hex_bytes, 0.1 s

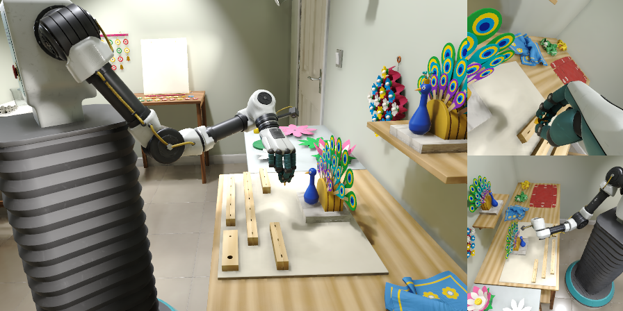R 125 389 855, 0 99 -16, 38 -15 -91, 6, tips 15 35 125, 24 57 126, 6 55 125, -10 41 64, -21 40 58. Base. Camera 1332, -1 35 94, 100 4 0

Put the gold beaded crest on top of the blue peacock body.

8E37DE74983980C802F77800800800800800800800800800800800800800800800800800800
